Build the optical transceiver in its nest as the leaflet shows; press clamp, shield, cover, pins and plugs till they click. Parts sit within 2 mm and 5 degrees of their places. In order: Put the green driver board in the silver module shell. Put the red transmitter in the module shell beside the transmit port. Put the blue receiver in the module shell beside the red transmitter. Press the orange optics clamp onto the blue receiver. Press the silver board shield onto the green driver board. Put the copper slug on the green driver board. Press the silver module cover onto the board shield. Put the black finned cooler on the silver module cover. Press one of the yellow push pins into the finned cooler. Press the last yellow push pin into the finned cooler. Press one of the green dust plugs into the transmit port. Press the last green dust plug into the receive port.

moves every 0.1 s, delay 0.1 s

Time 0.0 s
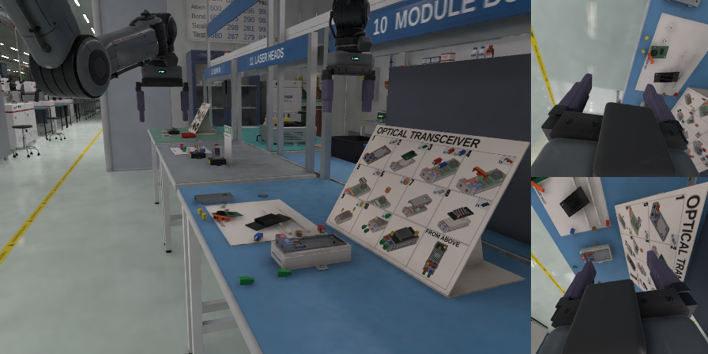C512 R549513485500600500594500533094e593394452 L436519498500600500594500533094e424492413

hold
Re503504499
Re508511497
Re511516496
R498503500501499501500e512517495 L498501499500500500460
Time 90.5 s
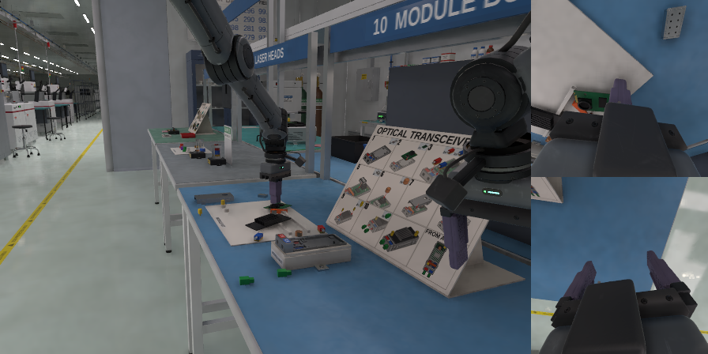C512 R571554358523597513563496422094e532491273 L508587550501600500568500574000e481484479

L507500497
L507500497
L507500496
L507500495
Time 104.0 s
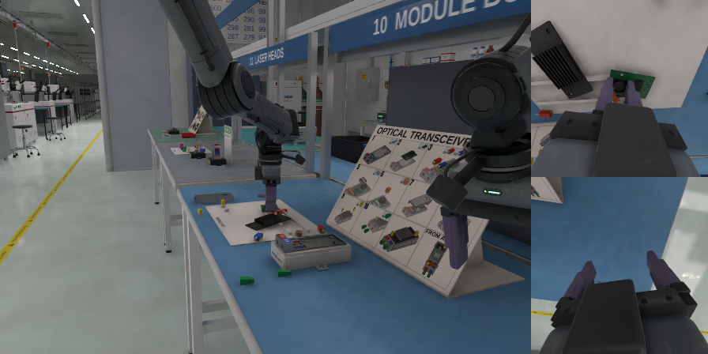C512 R571554358523597513563496422094e532491273 L503584526500600500492500600024e482501449

L496500511500494500500
L497500508500496500500
L498500505
L499501503500499500500
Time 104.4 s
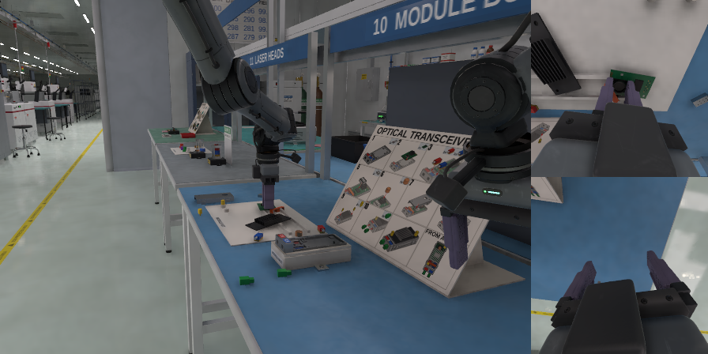C512 R571554358523597513563496422094e533491273 L502584531500600499484501599024e483499454

L499501502
hold
hold
hold
L500500500
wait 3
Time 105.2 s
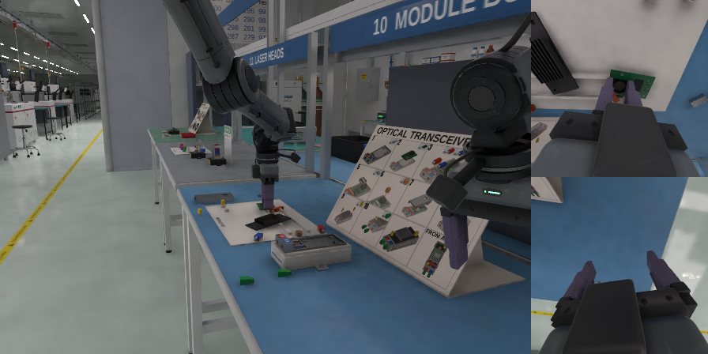C512 R571554357523597513563496422094e532491273 L502584531500600499484501599024e483498455

L500500500500500500510
L500500500500500500508
hold
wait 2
L500498500
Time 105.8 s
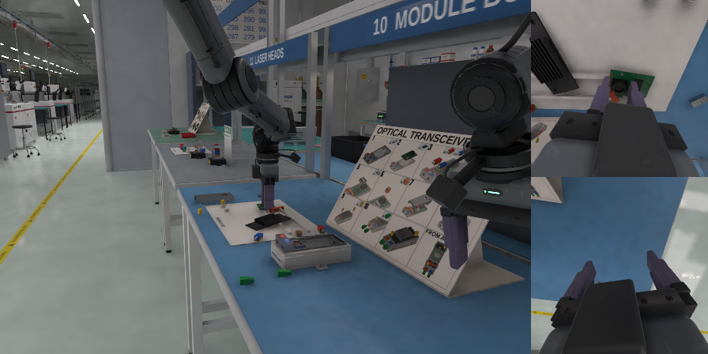C512 R571554357523597513563496422094e532491273 L502584531500600499484501599034e483498455

L500496500
L499493499
L499490500
L500491500
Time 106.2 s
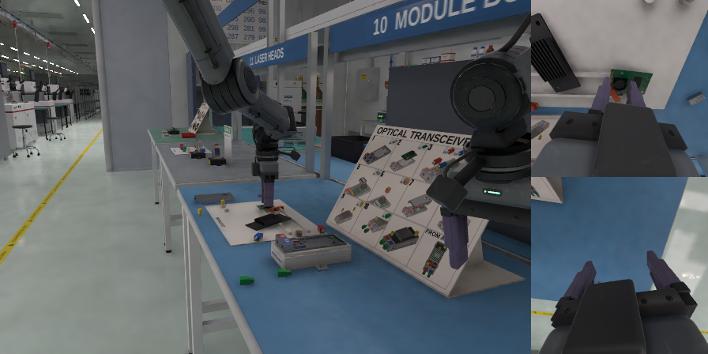C512 R571554357523597513563496422094e532491273 L501582531500600499484501599032e482499454

L501493500
L500497500
hold
hold
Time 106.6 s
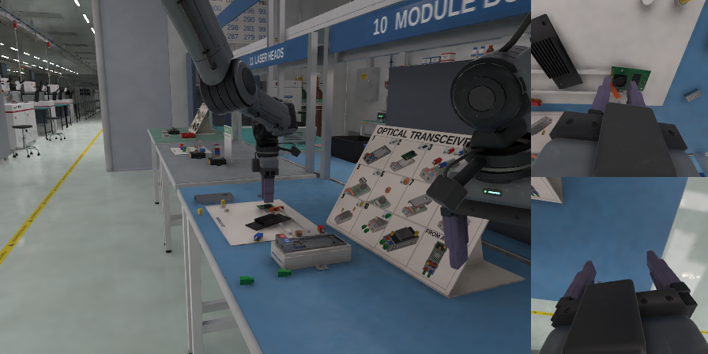C512 R571554357523597513563496422094e532491273 L501580531500600499484501599032e482499454

hold
hold
Le491505496
Le484509494
Le483509494
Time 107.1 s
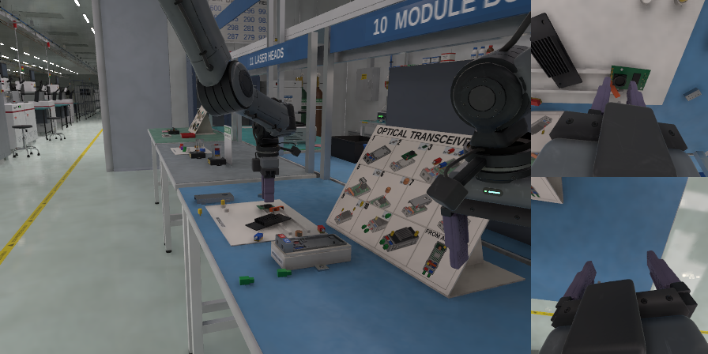C512 R571554358523597513563496423094e532491273 L502580531500600500484500599032e480500454

Le484507494
Le485506495
L500500500500500500496e486506495
L501498496e487506493
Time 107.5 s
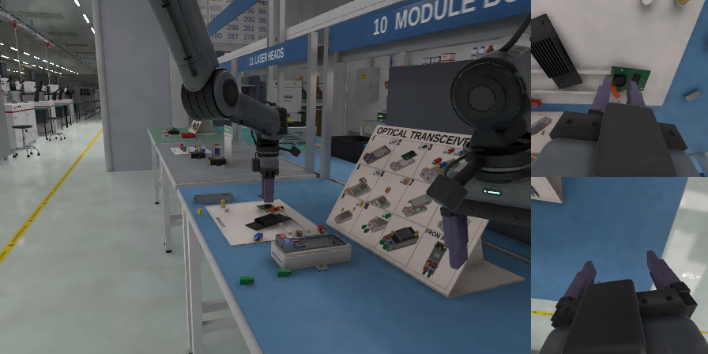C512 R571554357523597513563496422094e532491273 L502580531500600499484501599032e472504452

L503494490500499499500e490506489
L508491478
L513490465500499500500
L517493456500498500500
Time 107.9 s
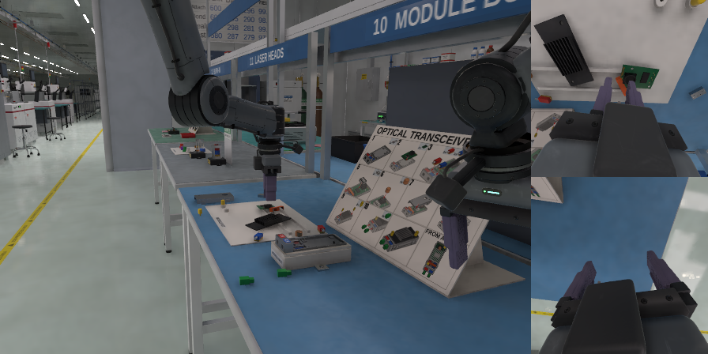C512 R571554358523597513563496422094e532491273 L505576522500600500482500598028e467507444

L520497450500497500500
L521500448500497500500
L521501448500498500500
L519502450500498500500
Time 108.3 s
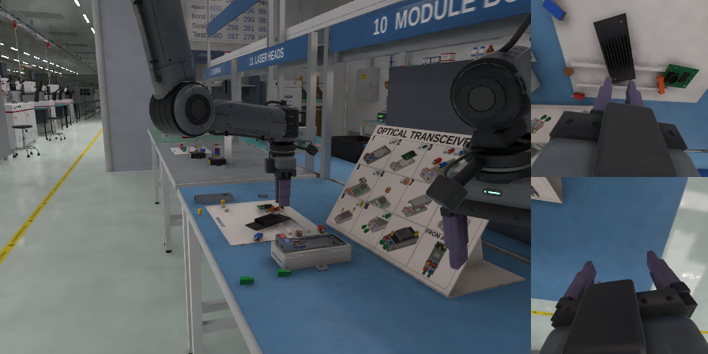C512 R571554357523597513563496422094e532492273 L514575500500600501478500598028e461510432

L518505453500497500500
L515510461
L511515472499499500500
L507514483
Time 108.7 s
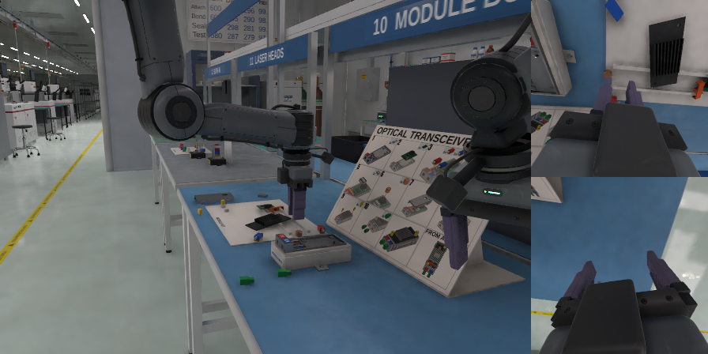C512 R571554357523597513563496422094e532491273 L521579483500600500475500597028e460510424

L504510491
L502506496
hold
L500500500
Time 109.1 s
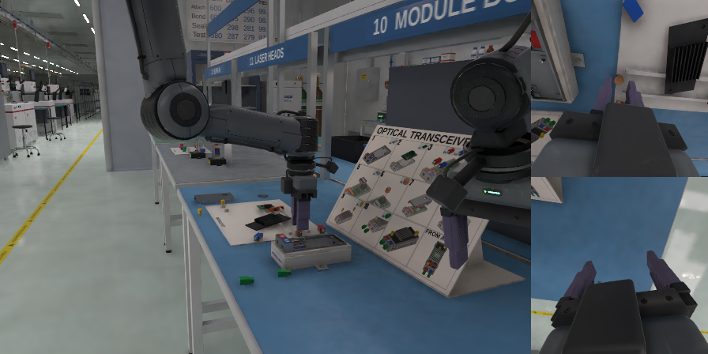C512 R571554358523597513563496422094e532491273 L522582480500600500475500597028e462510422

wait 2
L499502500
L499505499
L499508499
L500509499500500501500
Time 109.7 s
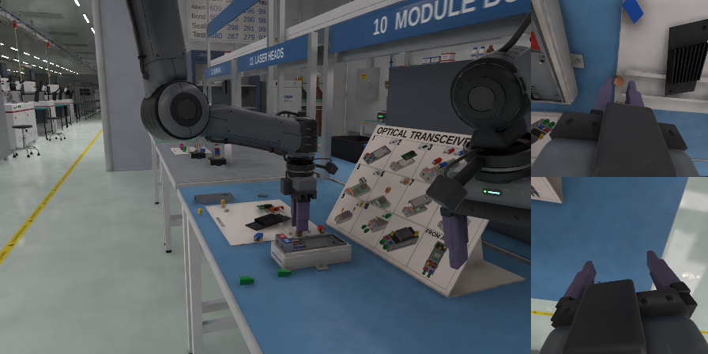C512 R571554358523597513563496422094e532491273 L521584480500600500475500597028e463510420

L500506499
L500504500
hold
hold
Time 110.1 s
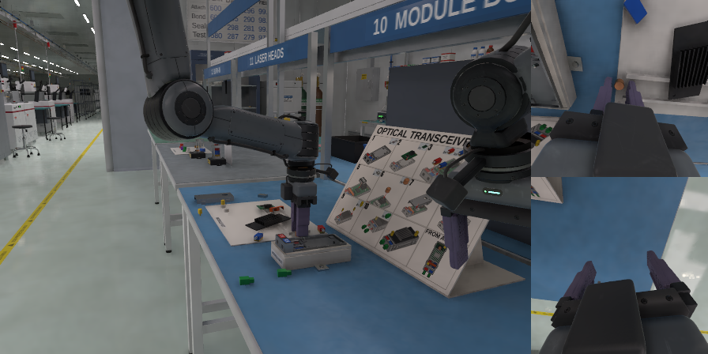C512 R571554357523597513563496422094e532491273 L521587480499600500475500597028e464510420

hold
L500500500500500500472
hold
hold
hold
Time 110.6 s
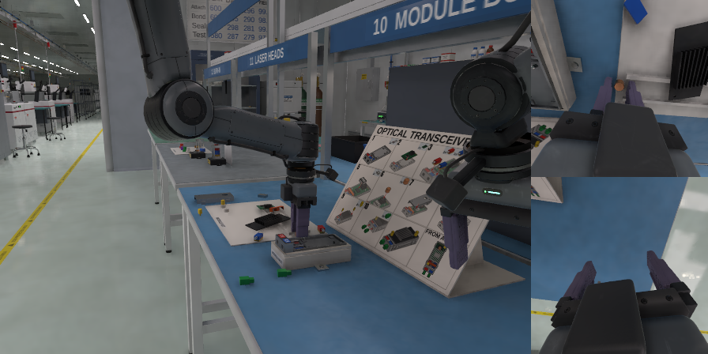C512 R571554357523597513563496422094e532491273 L521586480499600500475500597024e464510420

hold
hold
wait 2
L500494501
L500487502500501500500
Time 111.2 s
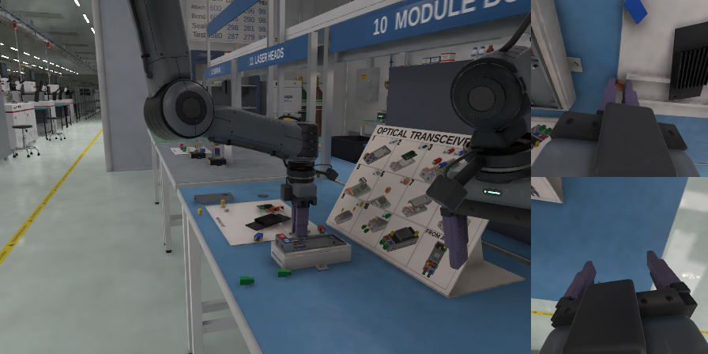C512 R571554357523597513563496422094e532491273 L521585480500600500475500597016e463510421

L499477506500507500500
L499472513500513500500
L498480528500520500500
L497492540499524500500
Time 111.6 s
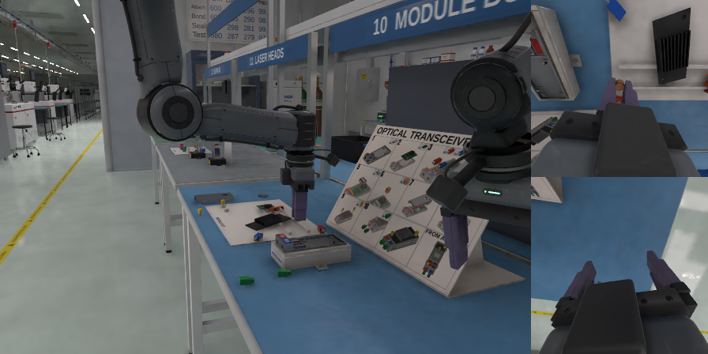C512 R571554357523597513563496422094e532491273 L521576486500600501494499600016e459510428

L496498543499527500500
L496500542500529500500
L496501541501529500500
L497500541500529499500
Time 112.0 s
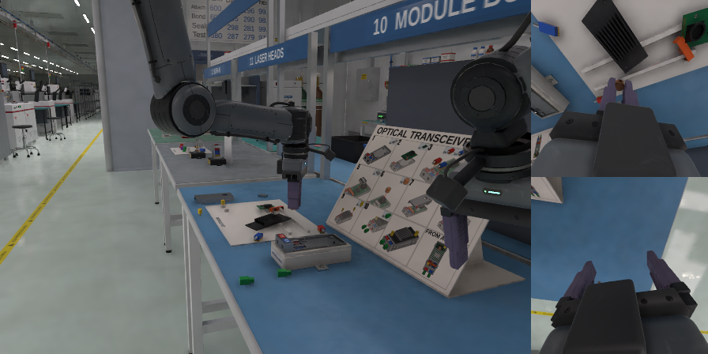C512 R571554357523597513563496422094e532491273 L519576503499600500531501595016e463509435

L497500541500529499500
L497500541500529500500
L496500541500529500500
L496500542500528499500
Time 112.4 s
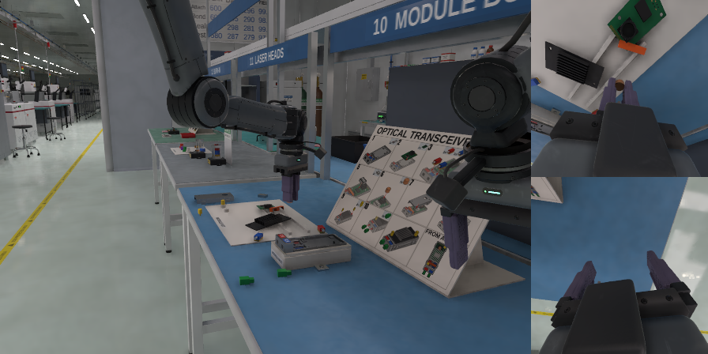C512 R571554357523597513563496422094e532491273 L518576521499600500570501572016e468507446

L496501540500525499500
L497503537501521500500
L498509529501516500500
L498516520500512500500
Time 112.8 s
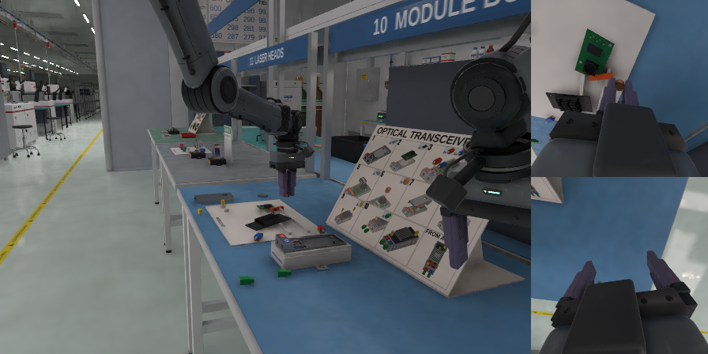C512 R571554358523596513563496422094e532491273 L516577538499600500591500543016e472500460

L499519509500508500500
L499517503
L500512500
L500507500
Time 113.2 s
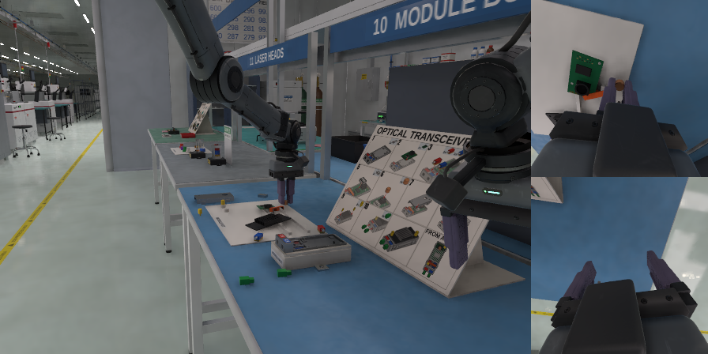C512 R571554357523597513563496422094e532491273 L515585541499600500594501534016e475494469

hold
L500501500500501500500
hold
L500500500500500500500
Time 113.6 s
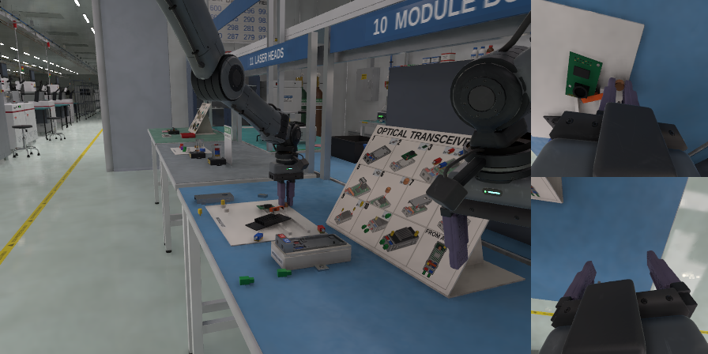C512 R571554357523597513563496422094e532491273 L516586542500600500594500533016e475494470

L500500500500500500510
L500500500500500500509
L500500500
hold
hold
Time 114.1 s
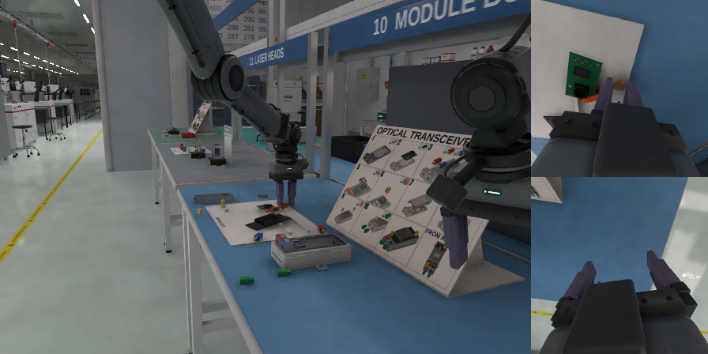C512 R571554357523597513563496422094e532491273 L516586542500600500594500533026e475494470

L500499499
L500497500e495501500
L500493500e495502499
L500490501500500500475
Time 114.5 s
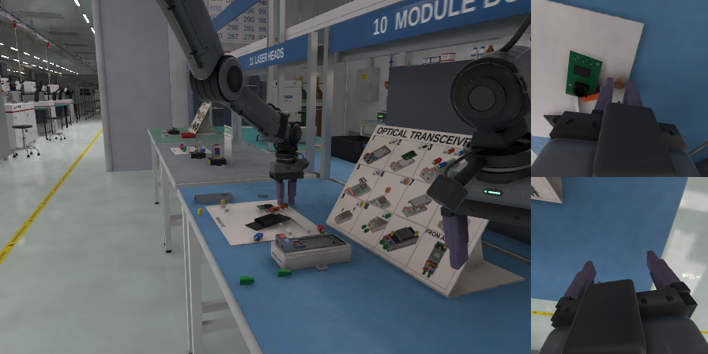C512 R571554358523597513563496422094e532491273 L515585542499600500594501533025e473495469

L506493502
L510496505
L512498508
L511501508
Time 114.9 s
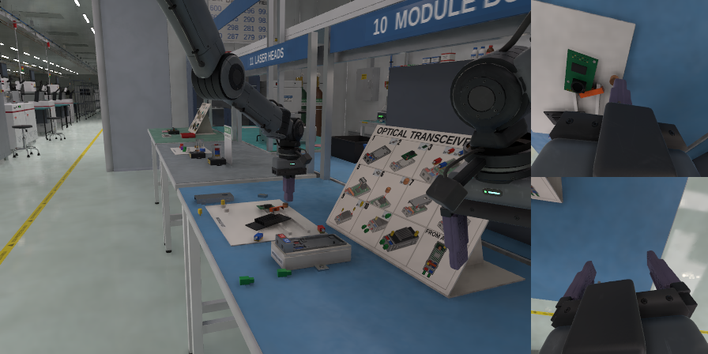C512 R571554358523597513563496422094e532491273 L519583544500600500594500533000e476492472

L507505505
L503508502
L500509500
L500508500
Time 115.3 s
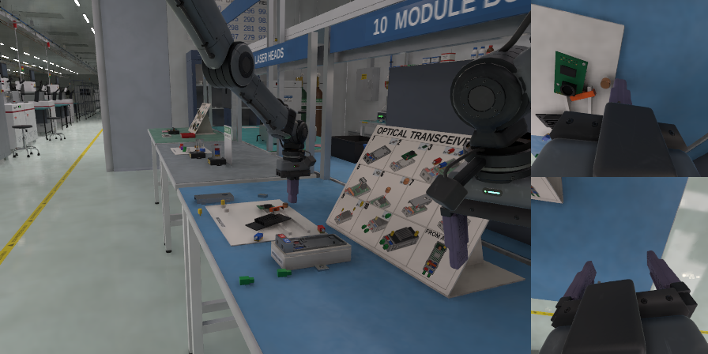C512 R571554357523597513563496422094e532491273 L521586545500600500594500533000e480486477

L500505500
L500502500
L500501500
hold
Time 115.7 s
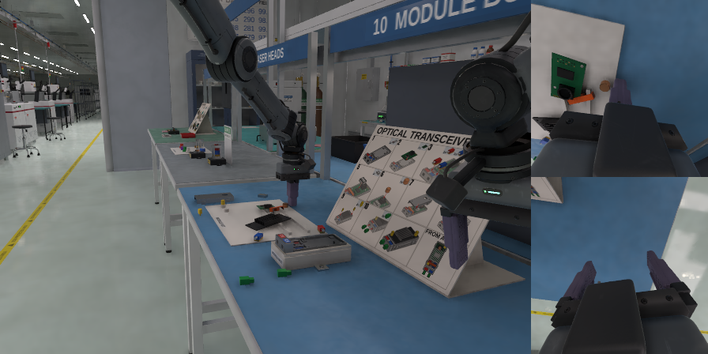C512 R571554357523597513563496422094e533491273 L521587545500600500594500533000e482484479

hold
hold
L498501499
L496500499
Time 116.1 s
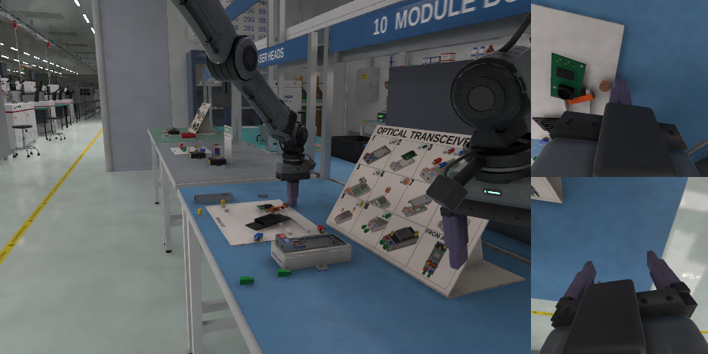C512 R571554358523597513563496422094e532491273 L521587545500600500594500533000e482484479

L494500498
L493500497
L492501496
L491501497
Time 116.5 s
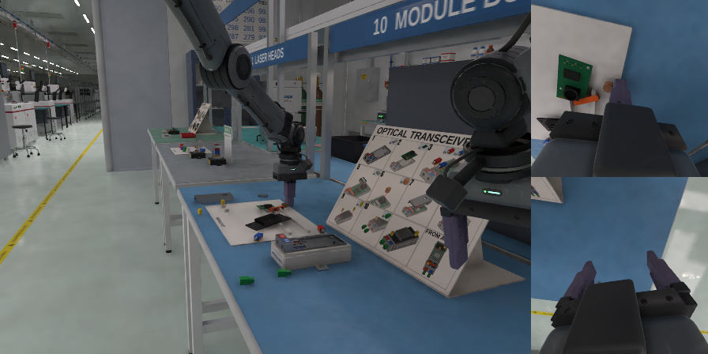C512 R571554357523597513563496422094e532491273 L518587544500600500594500533000e477489475

L491500497
L492499497
L492500497
L491500497
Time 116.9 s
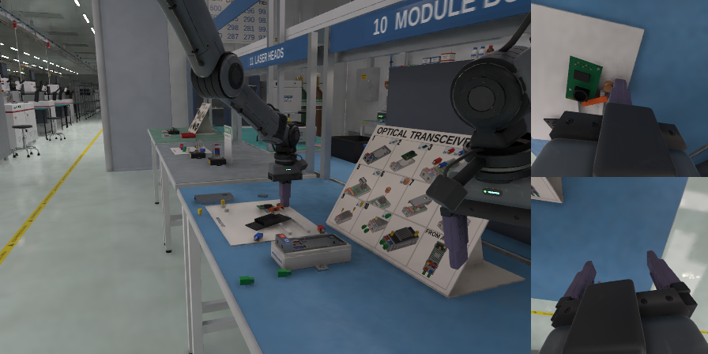C512 R571554357523597513563496422094e532491273 L514587542500600500594500533000e474494471

L491500498
L493500498
L495501498
L495501498
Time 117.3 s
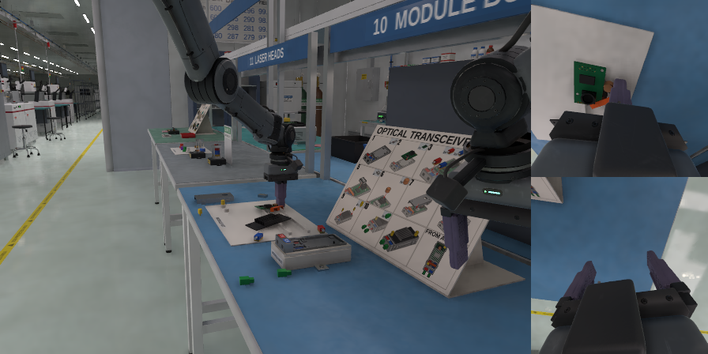C512 R571554358523597513563496422094e532491273 L512587542500600500594500533000e471496468

hold
hold
hold
hold
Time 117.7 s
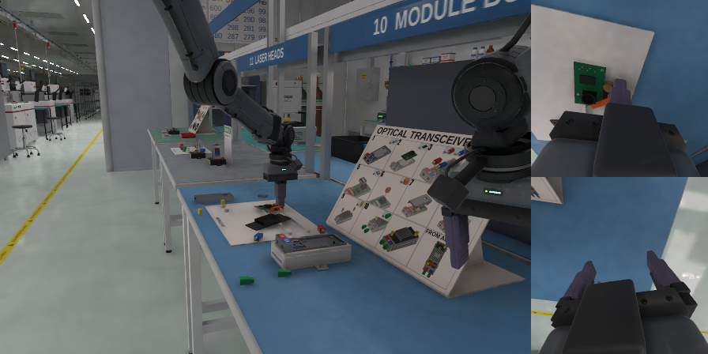C512 R571554358523596513563496422094e532491273 L511587542501600501594499533000e471496468

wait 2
L495502498
L494502498
L493503498
L492503498
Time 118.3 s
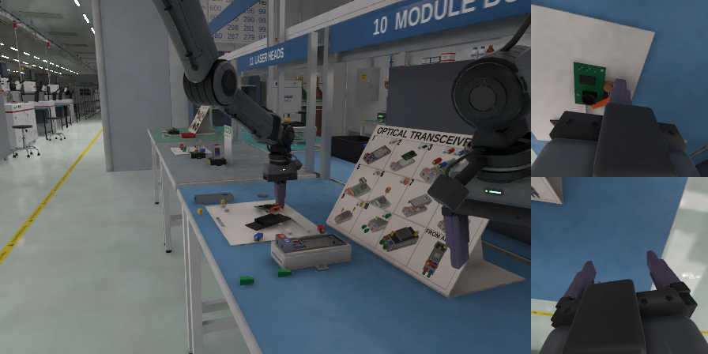C512 R571554358523596513563496422094e532491273 L511587541501600501594499533000e471497468

L491503497
L490504497
L490504497
L489505496
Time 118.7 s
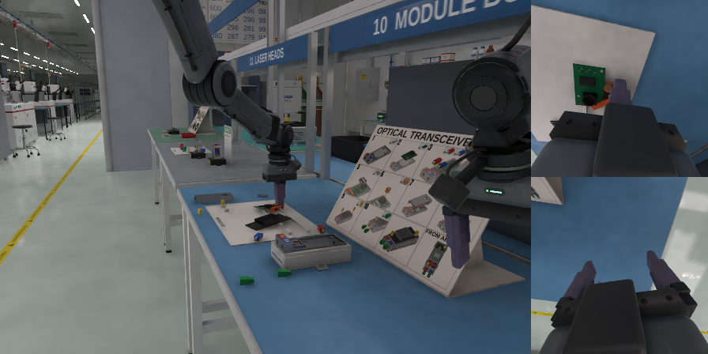C512 R571554358523596513563496422094e532491273 L511587542501600501595498533000e470497467

L488505496
hold
L489506496
hold
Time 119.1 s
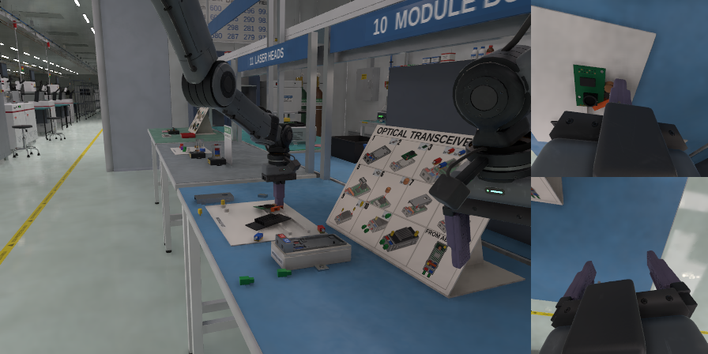C512 R572554358523596513563496422094e532491273 L511587542502600501594498533000e470497467

hold
hold
hold
L488506495
hold
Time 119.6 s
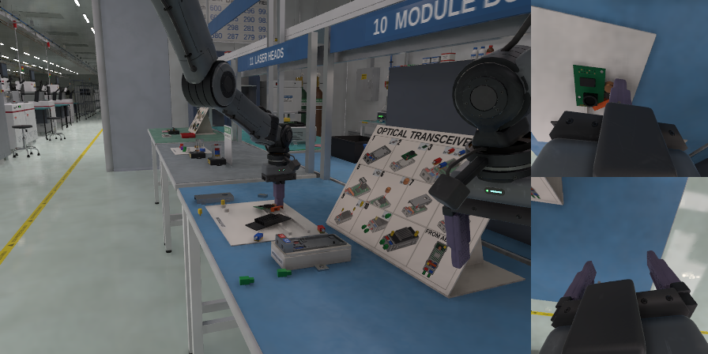C512 R572554358523596513563496422094e533491273 L510587542502600501594498533000e470497467

L487506495
L486506495
L485506494
L485506494
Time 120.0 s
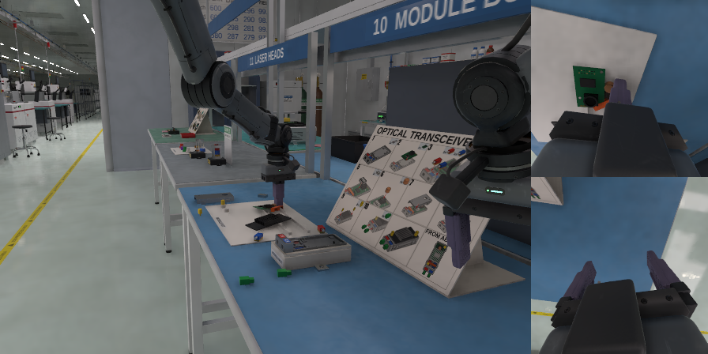C512 R572554358523596513563495422094e532491273 L510587542502600501594498533000e469498466

L485506494
L484506493
L483507493
L483507493
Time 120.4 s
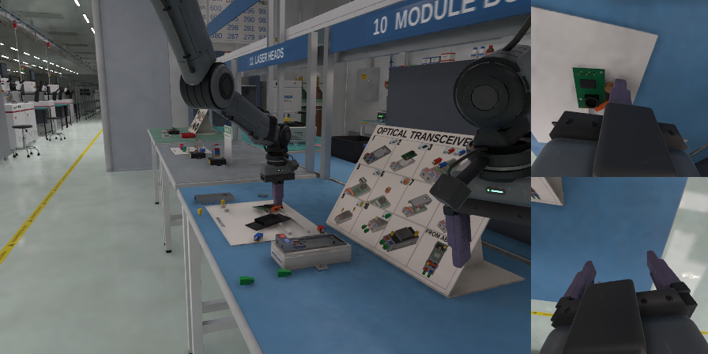C512 R572554358523596513563496422094e532491273 L510587541503600502594497533000e469498465

L483507493
L483507493
hold
hold
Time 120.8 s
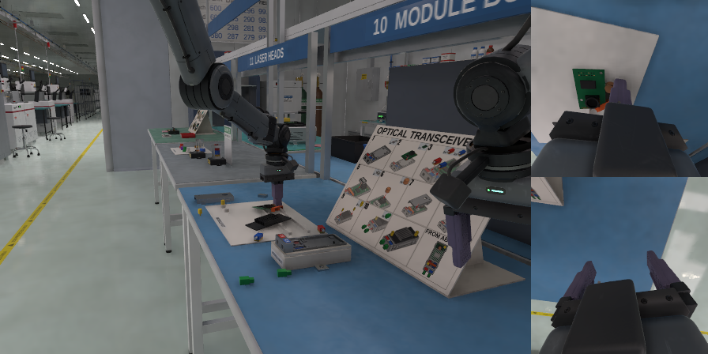C512 R572554358523596513563496422094e532491273 L509587541503600502594497533000e468499465

hold
hold
hold
hold
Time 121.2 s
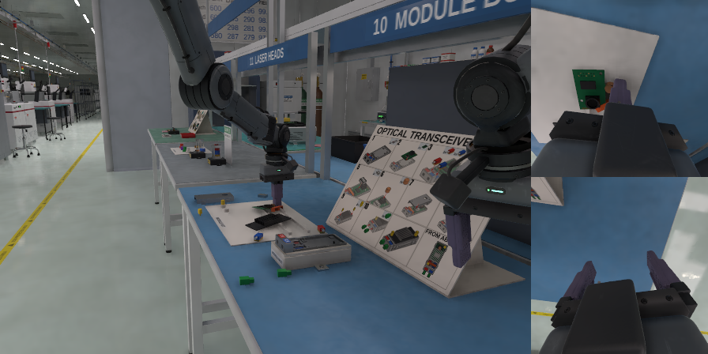C512 R572554358523596513563496422094e532491273 L509587541503600502594497533000e468499465

L486506493
L488506494
L491505495
L493504496
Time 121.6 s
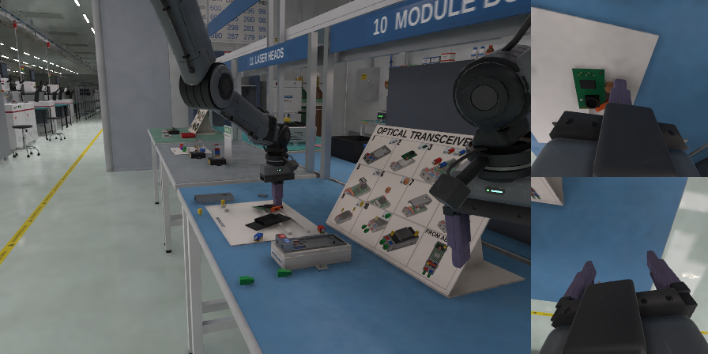C512 R572554358523596513563496422094e533491273 L510587541502600502594497533000e469498466

L496503497
L498502498
L500501499
L503501500
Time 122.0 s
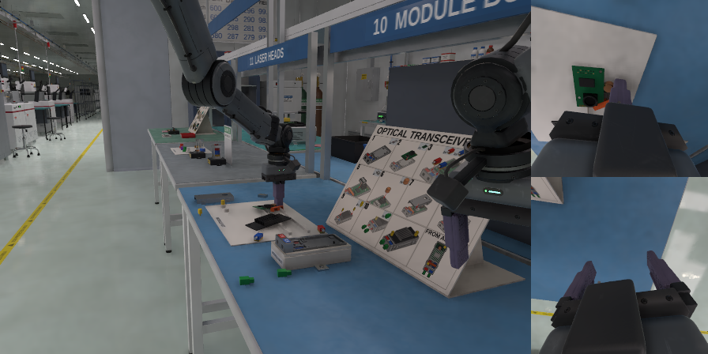C512 R571554358523596513563496423094e533491273 L510587542501600501594499533000e470496468

L505500501
L505500501
L505499502
L503500501
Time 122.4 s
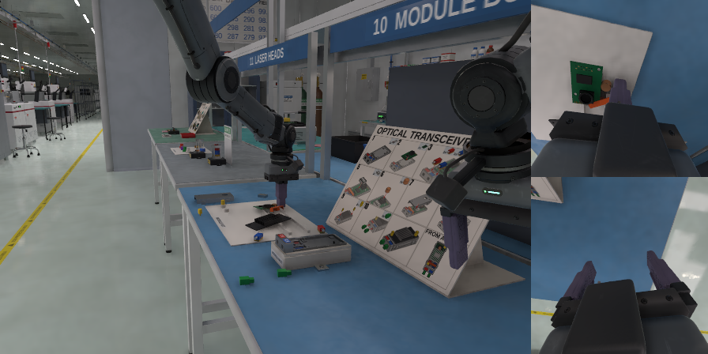C512 R571554358523597513563496423094e533491273 L512587542500600500594500533000e473494470

L502499501
L501496501
L500492501500499500500
L500487500500494500500
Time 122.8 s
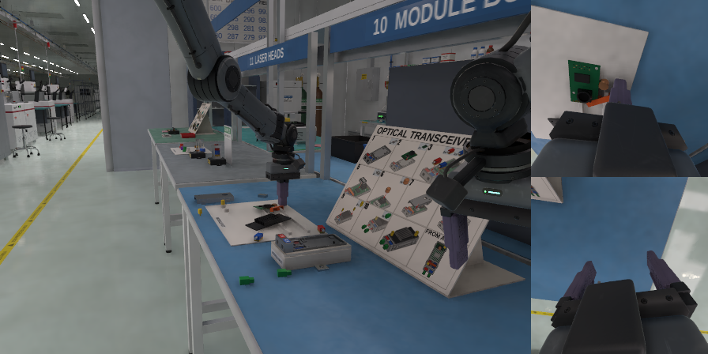C512 R571554357523597513563496422094e532491273 L513585543500600500594500534000e473495470

L500484498500488500500
L497486496500479500500
L494490495500471500534
L493495493500467500500
